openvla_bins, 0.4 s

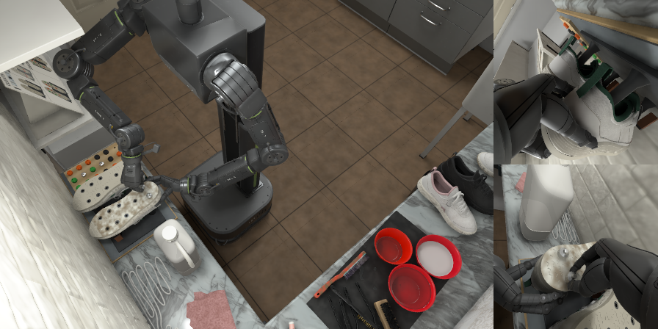R -361 77 1202, 4 44 90, -16 89 -43, 5, tips 6 26 104, 14 50 105, 6 38 52, -9 35 47, -18 35 43. L -349 110 1252, -76 53 -38, 65 66 -37, 66, tips 12 7 104, 18 -69 106, 4 -74 106, -10 -75 102, -23 -72 92. Base. Camera 1271, 0 -49 -87

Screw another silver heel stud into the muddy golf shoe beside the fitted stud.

128 127 126 128 128 128 24 117 103 138 125 149 138 128 128 128 128 128 128 128 128 128 128 128 128 128 128 128 161 129 128 128 128 128 128 128 128 128 128 128 128 128 128 128 128 128 128
